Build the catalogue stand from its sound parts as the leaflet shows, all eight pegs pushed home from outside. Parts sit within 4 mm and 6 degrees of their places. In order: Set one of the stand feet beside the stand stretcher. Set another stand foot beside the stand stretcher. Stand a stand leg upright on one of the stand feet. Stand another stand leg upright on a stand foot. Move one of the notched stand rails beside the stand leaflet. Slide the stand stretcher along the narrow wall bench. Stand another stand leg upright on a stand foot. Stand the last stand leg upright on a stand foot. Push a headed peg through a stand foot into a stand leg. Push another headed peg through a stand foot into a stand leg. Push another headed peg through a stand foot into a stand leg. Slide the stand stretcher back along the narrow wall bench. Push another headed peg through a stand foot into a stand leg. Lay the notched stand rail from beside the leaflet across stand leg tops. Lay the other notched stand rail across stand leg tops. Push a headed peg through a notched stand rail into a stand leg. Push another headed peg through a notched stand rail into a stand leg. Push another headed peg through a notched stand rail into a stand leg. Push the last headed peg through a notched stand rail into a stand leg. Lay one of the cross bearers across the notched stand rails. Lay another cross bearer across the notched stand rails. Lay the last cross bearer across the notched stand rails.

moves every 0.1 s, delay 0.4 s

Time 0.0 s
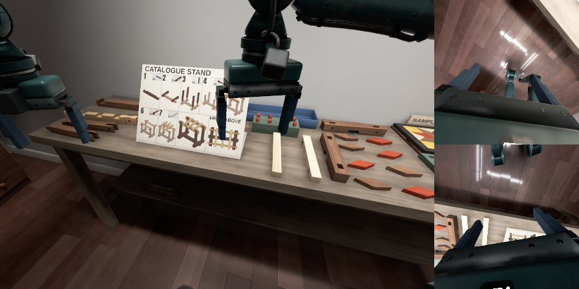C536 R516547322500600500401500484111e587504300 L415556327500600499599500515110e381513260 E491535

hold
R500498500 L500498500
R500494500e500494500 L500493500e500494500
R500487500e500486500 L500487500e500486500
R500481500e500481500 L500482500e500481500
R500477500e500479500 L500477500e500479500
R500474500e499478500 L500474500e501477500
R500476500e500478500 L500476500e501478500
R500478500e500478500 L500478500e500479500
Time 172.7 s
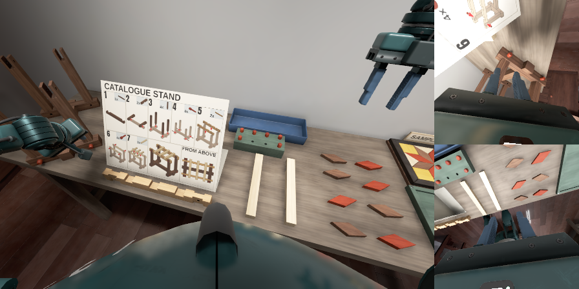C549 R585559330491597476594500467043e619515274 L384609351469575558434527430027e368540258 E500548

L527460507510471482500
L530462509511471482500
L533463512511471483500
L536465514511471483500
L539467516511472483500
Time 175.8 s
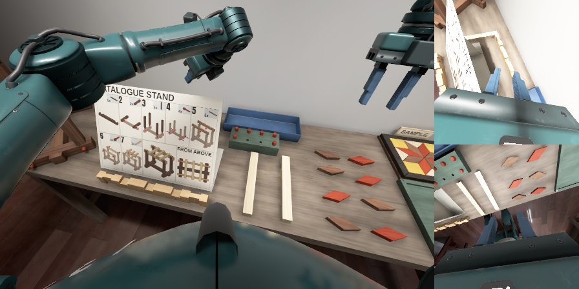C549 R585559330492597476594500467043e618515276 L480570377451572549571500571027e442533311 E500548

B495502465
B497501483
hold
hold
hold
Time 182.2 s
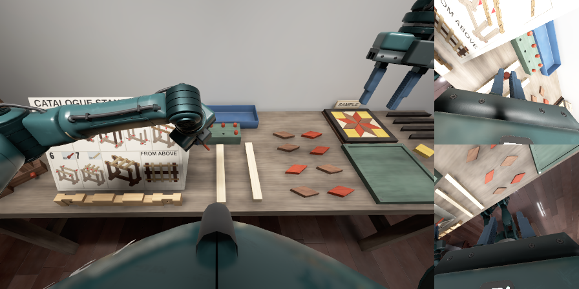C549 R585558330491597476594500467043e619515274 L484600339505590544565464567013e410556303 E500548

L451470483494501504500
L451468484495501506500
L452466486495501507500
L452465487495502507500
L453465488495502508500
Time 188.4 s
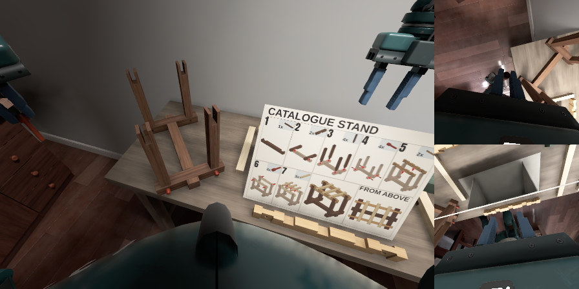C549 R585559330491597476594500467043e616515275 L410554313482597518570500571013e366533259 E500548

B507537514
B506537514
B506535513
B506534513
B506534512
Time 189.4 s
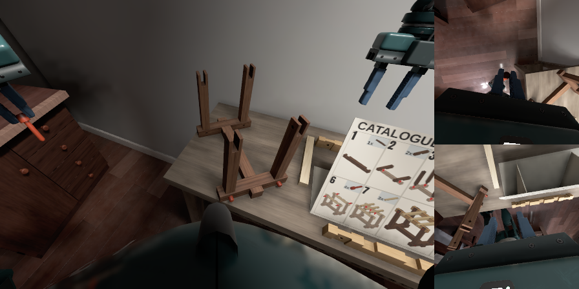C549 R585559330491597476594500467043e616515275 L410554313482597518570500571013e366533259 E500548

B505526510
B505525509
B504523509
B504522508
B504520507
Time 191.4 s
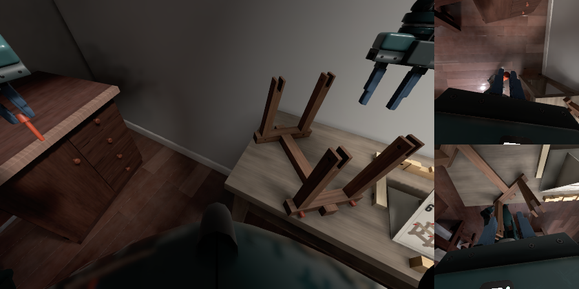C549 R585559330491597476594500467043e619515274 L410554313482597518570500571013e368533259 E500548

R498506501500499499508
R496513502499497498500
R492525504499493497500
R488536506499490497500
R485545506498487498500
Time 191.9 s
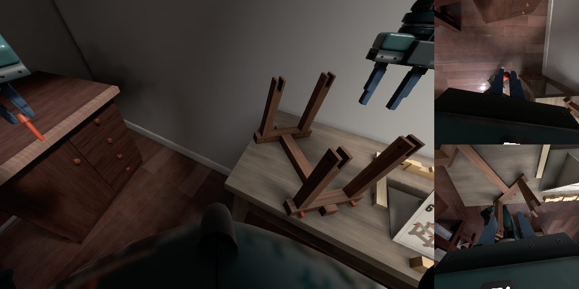C549 R585559330491597476594500467043e619515274 L410554313482597518570500571013e368533259 E500548

R483551507498485500500
R483552509498483501500e485514523
R484551511498482503500e482516525
R487549514497483503500e481518523
R492549516497486503500
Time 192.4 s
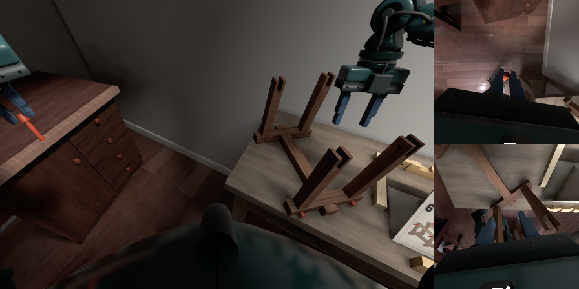C549 R579577333500596472599495484051e615519281 L410554313482597518570500571013e368533259 E500548

R498548518498490502500
R503546517499494500500
R505540515500497500500
R504532511500499500500
R503521506
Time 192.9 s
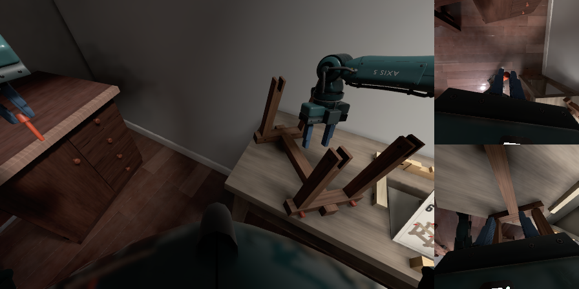C549 R572605340504594467599500514051e605529294 L410554313482597518570500571013e368533259 E500548

R501511503
R501504501
hold
R500500500
hold
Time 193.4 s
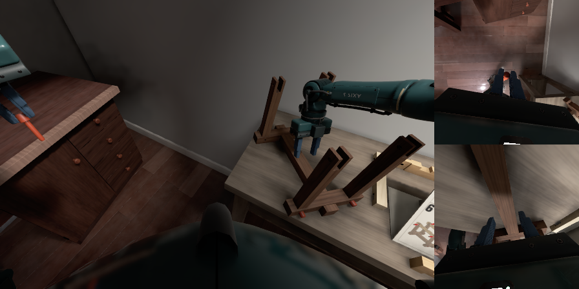C549 R573622346505594466598501518051e597540300 L410554313482597518570500571013e368533259 E500548

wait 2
R500504500
R500510500
R500516500
R500519500
R500520500
R500517500
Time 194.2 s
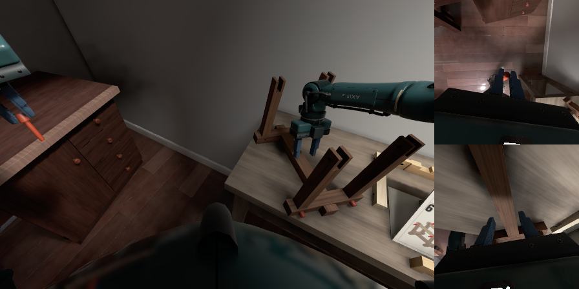C549 R573623346505594466598501518051e597541301 L410554313482597518570500571013e368533259 E500548

R500513500
R500508500
R500504500
hold
hold
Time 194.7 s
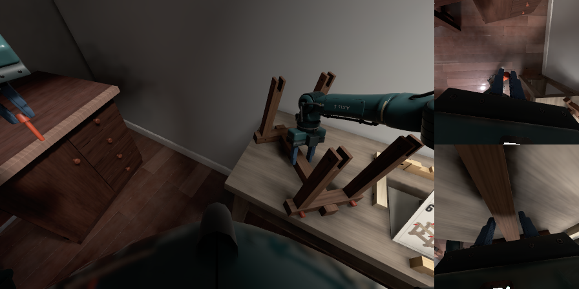C549 R573632346505594466598501518051e594547302 L410554313482597518570500571013e368533259 E500548

R500500500500499500460
R500500501500499500460
R499499500500500500460
R499500500500500500460
R500500500500500500490
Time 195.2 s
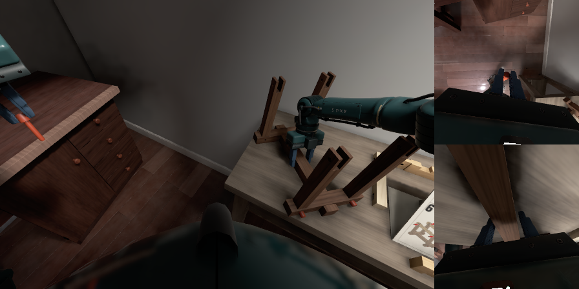C549 R573635346505594466598501518051e594549302 L410554313482597518570500571013e368533259 E500548

R500500500500500500490
R500499500500500500490
hold
R500498499500499500500
R499498496500497500500
R497497493500494500500
R496497491500491500500
R496497490500490500500
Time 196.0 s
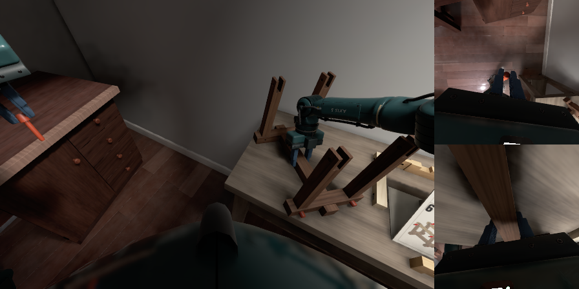C549 R573635346505594466598501518040e593548302 L410554313482597518570500571013e368533259 E500548

R495497489499489500500
R494497489499488500500
R494497488500488500500
R494497488500488500500e503492499
R495497489500489500500e502492499
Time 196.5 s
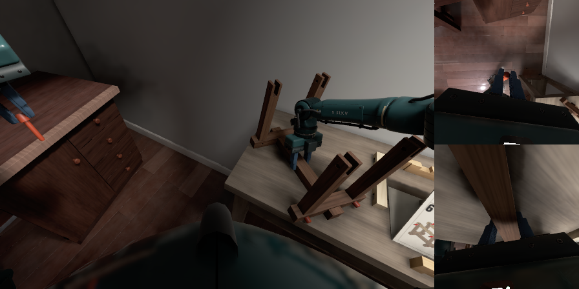C549 R572635342509594467596501529040e596547301 L410554313482597517570500571013e368533259 E500548

R495497489499489500500e502494499
R494497489499489500500e502496499
R494497489500488500500e502494499
R494497489500488500500e503494498
R494497489499489501500e502496499
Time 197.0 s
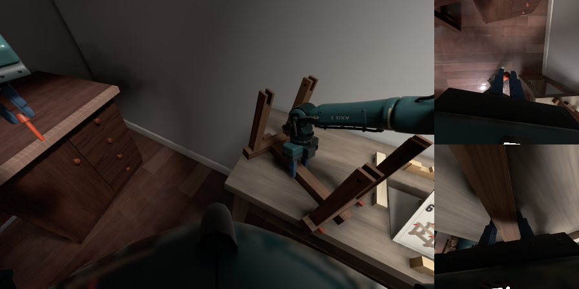C549 R569636336516594470587501549040e597544300 L410555313482597518570500571013e368533259 E500548

R494497489499490500500
R494497489500489500500
R494497488499488500500
R495497489499488501500
R494497489500489501500
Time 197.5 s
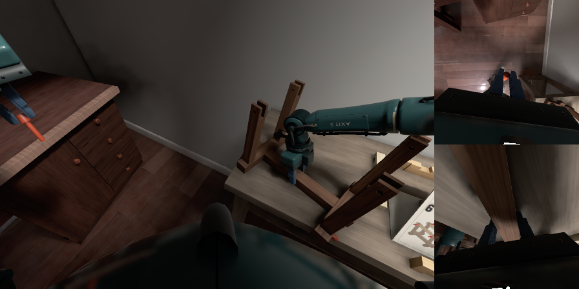C549 R567635331521594474577501564040e599542299 L410554313482597518570500571013e368533259 E500548

R494497489500490500500
R495498491499491500500
R496499493499493501500e504503497
R497499495499495501500e504507497
R498500497e504505497
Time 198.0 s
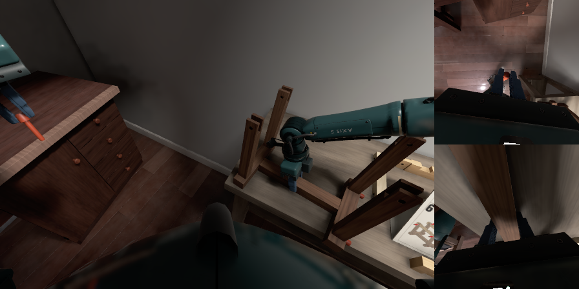C549 R564635324527594479560500580040e599540299 L410554313482597518570500571013e368533259 E500548

hold
hold
hold
R499500499500499500511
hold
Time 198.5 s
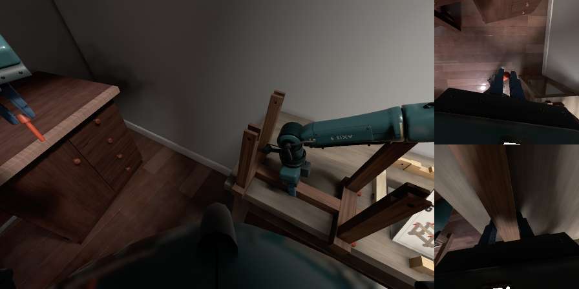C549 R562635321529594482552500586040e600542298 L410555313482597518570500571013e368533259 E500548

hold
hold
R500499500 L502502501499500499500
R499496501 L507506502498500498500
R497489502 L514513503497499497500
R495482504 L522521506495498495500
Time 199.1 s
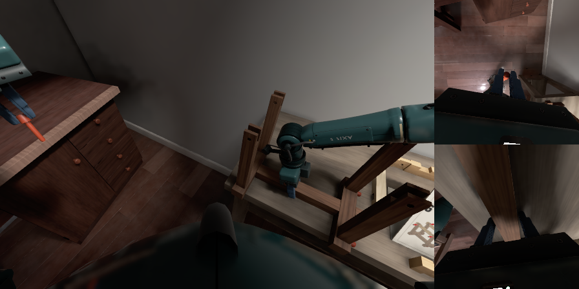C549 R562635321529594483551500586051e600543298 L410555313482597518570500571013e368533259 E500548

R495475505502499499500 L530529508493498493500
R497467506505497497500 L536535510491498492500
R503460508509495495500 L539539511491498492500
R510455508513494494500 L539539511493498492500
R517452507513493494500 L539539510494497491500
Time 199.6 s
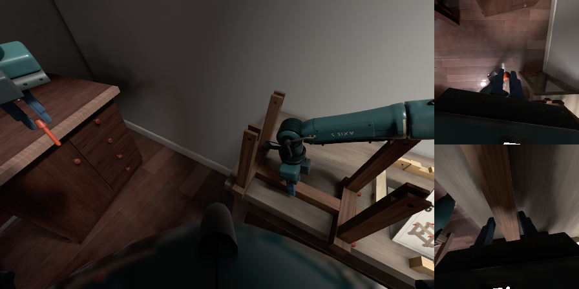C549 R561631322529594483551500586051e600540298 L416560315487598513569500572013e370534263 E500548

R521451506512493494500 L539538510494497491500
R524451504507495497500e520475474 L538537511495498490500
R525451502501497500500 L537537512495498490500e515515518
R523452501494500504500 L538536512495497490500e516517517
R522452501488503507500 L540536512495497488500e519520517
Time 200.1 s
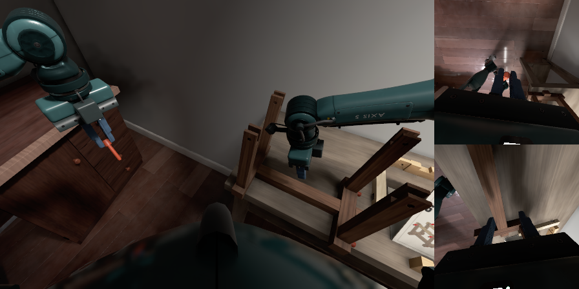C549 R564609326538593503542480589051e606528293 L437581320501600497566502575013e377540278 E500548

R520454503486505509500 L540536513494498487500e520524515
R518456505488507509500 L540535513492497486500
R517460507491507507500 L540533512491497485500
R515465508495506504500 L539532510490497485500
R512474508499505502500 L540532509490497485500
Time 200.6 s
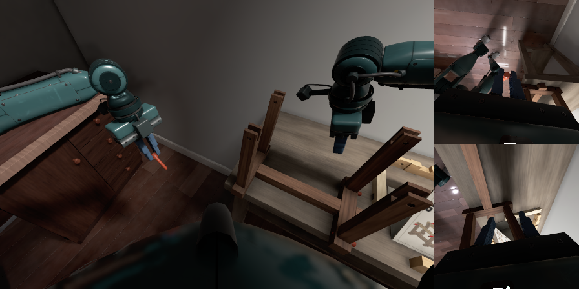C549 R577581327535594503539483590051e616517279 L458601326521597486562498579013e387550288 E500548

R508484506 L541531508490497487500
R505491503 L541530507491497489500
R503496502501501499500 L541530505492498490500
R502498501 L536526503494498492500
L529520501496498495500
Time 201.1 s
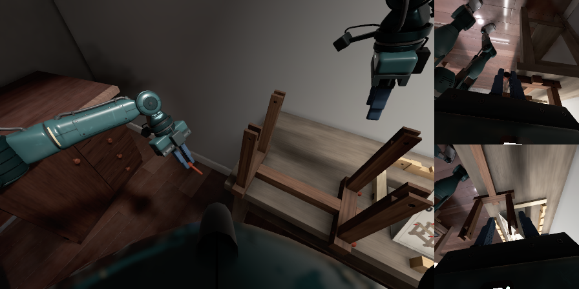C549 R586561330522597487550500587051e617514276 L480619331546584471557497582013e401565295 E500548

L519513501498499497500
L509506500
L504501500
L502500499
Le499497502
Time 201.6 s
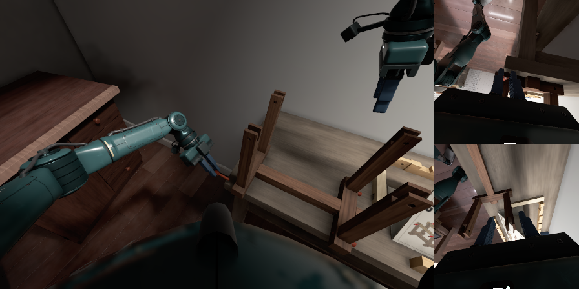C549 R587558331523597487551499586051e617513276 L500634333560570462553501585013e420578298 E500548

hold
hold
hold
L503500498500500500509
L505500497
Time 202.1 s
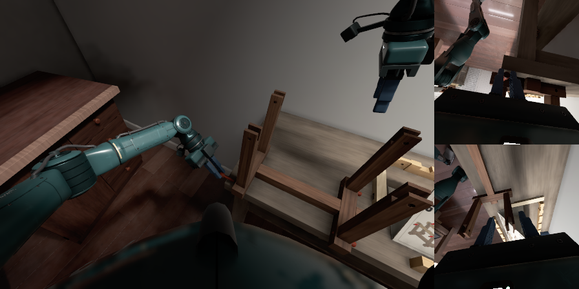C549 R587558331523597487551499586051e617513276 L503636333561569461553501585013e423578299 E500548

L504500497
L502500498
L502501498
hold
L503500498
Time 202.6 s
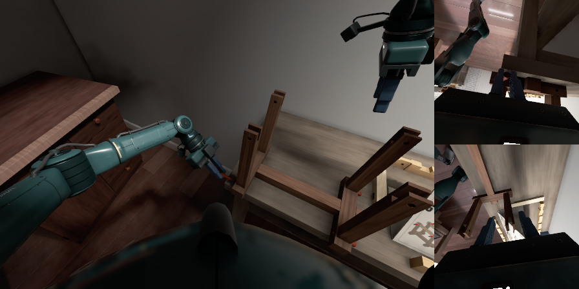C549 R587558331523597487551499586051e617513276 L504636332561569461553500585014e423578299 E500548

L504499498
hold
hold
hold
L505500497500500501500
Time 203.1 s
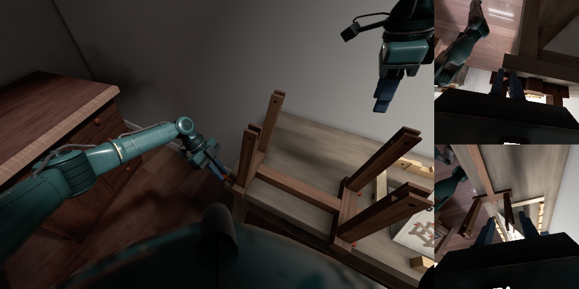C549 R587558331523597487551499586051e617513276 L505636331561569461553501585014e423578299 E500548

L511500493
L512499492
L511500493
L510500494
L510500494
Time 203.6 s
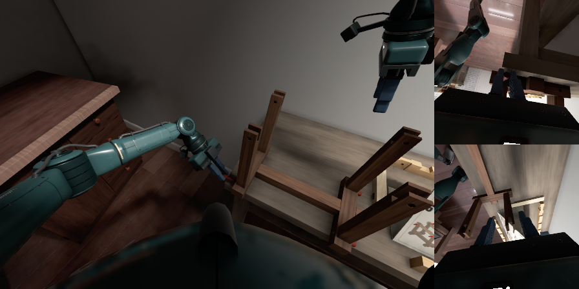C549 R587558331523597487551499586051e617513276 L507636330560570461553501585014e424579299 E500548

L508500495
L506500496
L503500498
hold
hold
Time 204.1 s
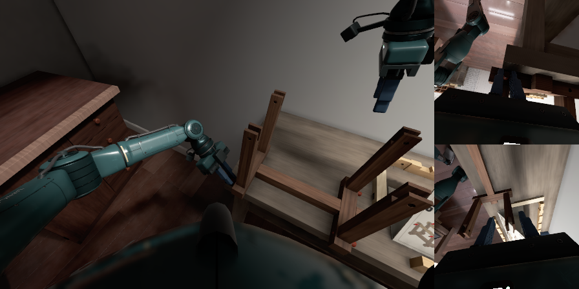C549 R587558331523597487551499586051e617513276 L513636327560570461553501585014e426579299 E500548

L501500499501500500513
hold
hold
hold
L500500501
L498499502
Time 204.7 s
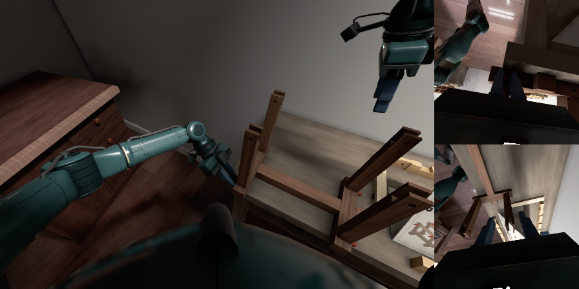C549 R587558331523597487551499586051e617513276 L514635326560570462553501585018e426580299 E500548

L494496504
L489493506
L485489510500500501500
L481485513501500502500
L476480517504500505500
L471475522507500508500
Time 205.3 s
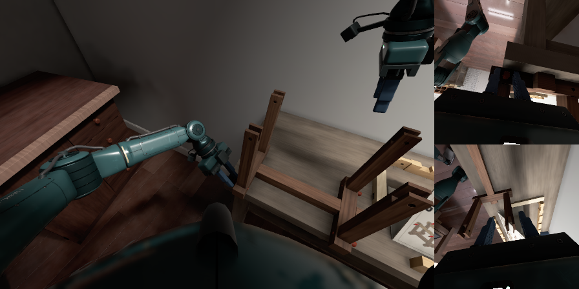C549 R587558331523597487551499586051e617513276 L513635326560570462553500585027e425579299 E500548

L469472526511500512500e485468510
L467470529514501516500
L465469531515501519500
L464468534516501520500
L463467535517501521500
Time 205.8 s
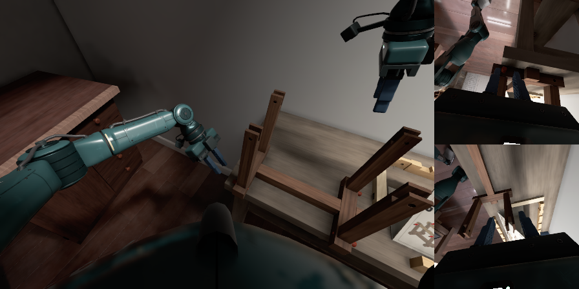C549 R587558331523597487551499586051e617513276 L502626335555577467553499585027e419572301 E500548

L463467535518502521500
L463466535517502521500
L463464536517502521500e503466504
L464465535516502521500e505468503
L464464534515503522500
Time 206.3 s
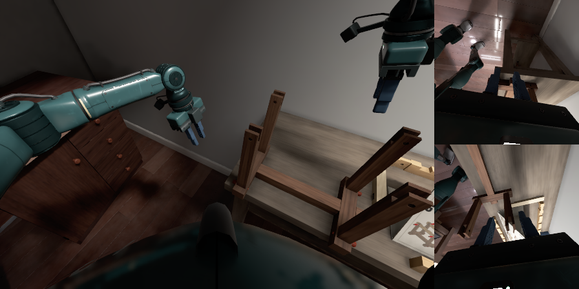C549 R587558331523597487551499586051e617513276 L482609352524597492556493583027e414552306 E500548

L464464533515503522500
L465464533515504522500
L467466531514504522500
L471468528513503520500
L478475522510502516500
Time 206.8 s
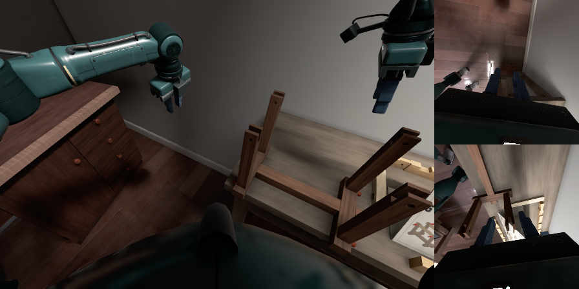C549 R587559331523597487551499586051e617513276 L462590372485596522563492577027e416536308 E500548

L485483515507502512500e504490499
L491491508504501507500
hold
hold
hold
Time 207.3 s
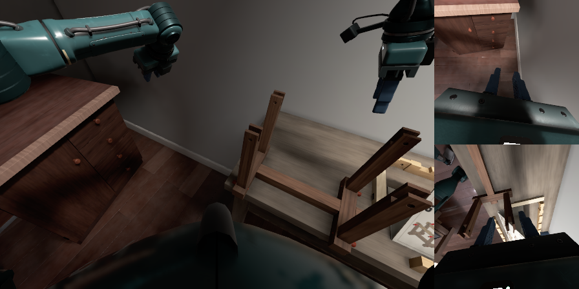C549 R587559331523597487551499586051e617513276 L445572388454576546569499572027e419527308 E500548

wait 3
L501501500
hold
L500500500
hold
hold
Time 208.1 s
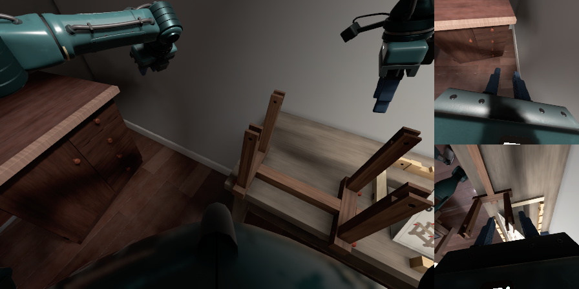C549 R587558331523597487551499586051e617513276 L443570390450572549570501571027e420525308 E500548

B500499499
B501497496
B501494493
B502492490
B502490488
B503488485
B503485482
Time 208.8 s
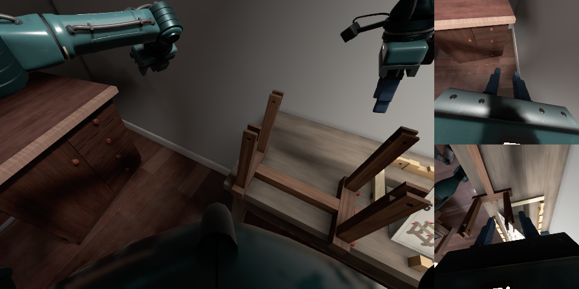C549 R587558331523597487551499586051e616513276 L443570390450572549570500571027e419525308 E500548

B503483480
B504481477
B504480475
B505478473
B505475470
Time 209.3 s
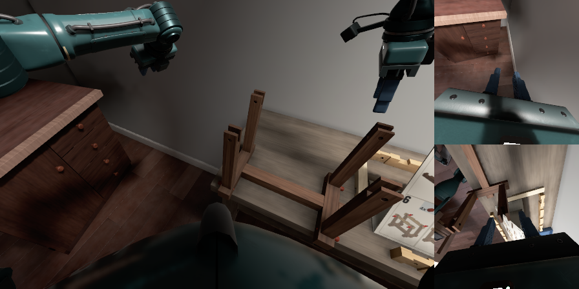C549 R587558331523597487551499586051e615513277 L443570390450572549570500571027e418525307 E500548

B505473468
B505472466
B506471464
B506469462
B506467461
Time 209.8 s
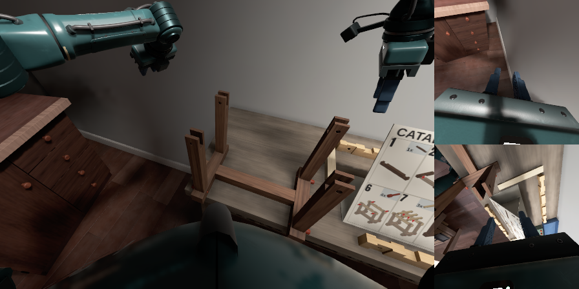C549 R587558331523597487551499586051e615513277 L443570390450572549570501571027e417525306 E500548

B506466459
B507465457
B507464456
B507462455
B507461454
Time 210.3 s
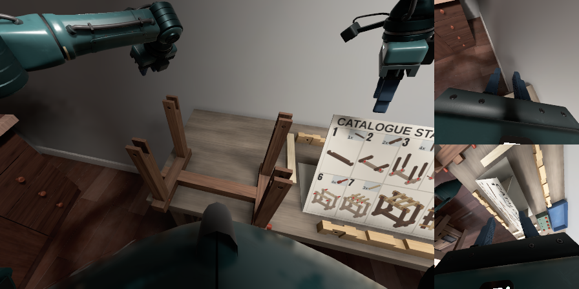C549 R587558331523597487551499586051e614513277 L443570390450572549570501571027e417525306 E500548

B507461453
B507461452
B507460452
B507460452
B507460451
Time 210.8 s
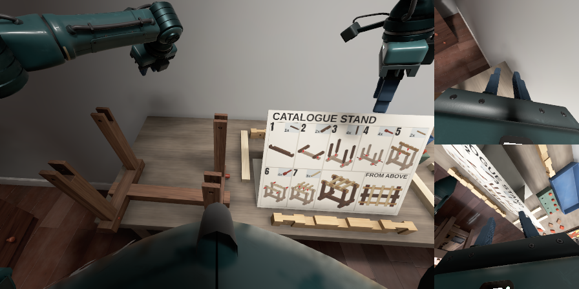C549 R587558331523597487551499586051e617513276 L443570390450572549570501571027e420525308 E500548

B507460451
B507460451
B507460451
B508460451
B508460452
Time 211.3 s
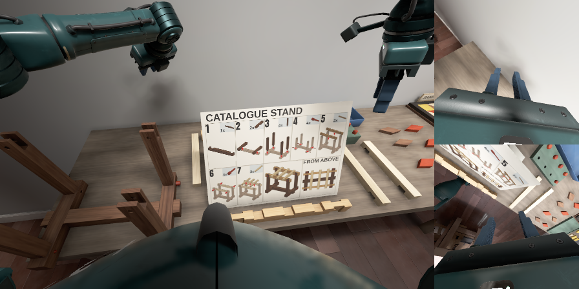C549 R587558331523597487551499586051e613513277 L443570390450572549570501571027e416525306 E500548

B507461453
B507462454
L500500499501501500500 B507463455
B507463456
L500500500500500500500 B506464457
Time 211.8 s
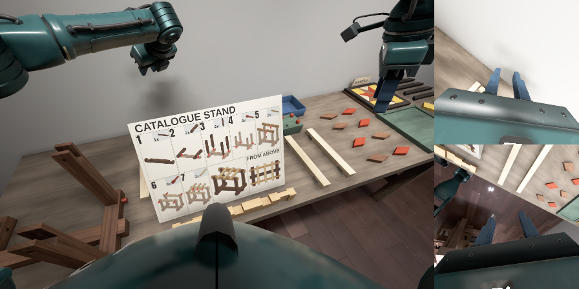C549 R587558331523597487551499586051e613513277 L443570390450572549570501571027e416525306 E500548

B506466459
B506468461
B506469462
B506470464
B505472466
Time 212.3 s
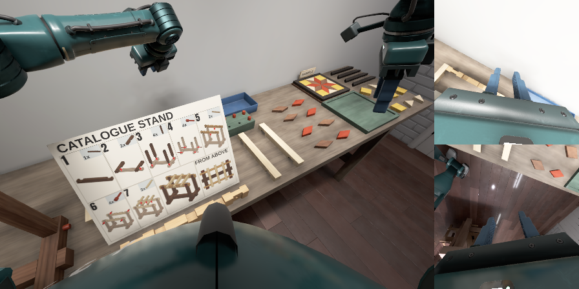C549 R587558331523597487551499586051e614513277 L443570390450571549570500571027e416525306 E500548

B505474468
B505476470
B505477473
B504479475
B504481477
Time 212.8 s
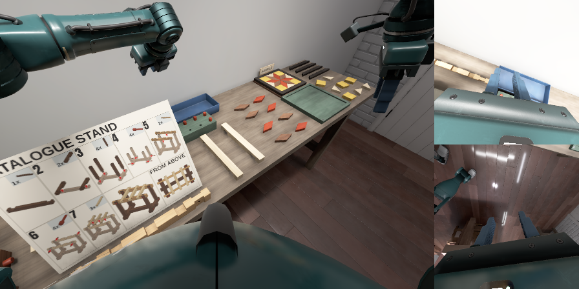C549 R587558331523597487551499586051e614513277 L443570390450571549570500571027e417525306 E500548

B503484480
B503486482
B503488485
B502490488
B502492491
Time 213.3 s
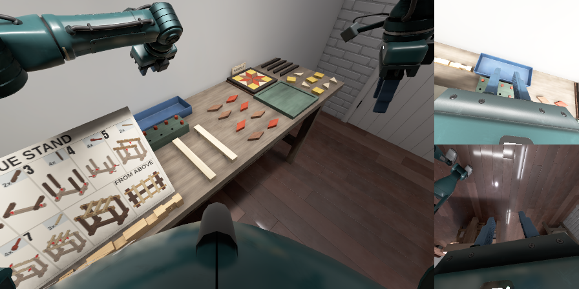C549 R587558331523597487551499586051e615513277 L443570390450571549570500571027e418525307 E500548

B501494493
B501497496
hold
hold
hold
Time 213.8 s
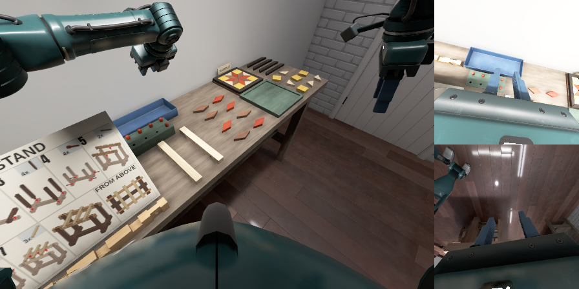C549 R587558331523597487551499586051e616513276 L443570390450571549570500571027e419525307 E500548

hold
L501505500
L500512500
L500523500
L501532499
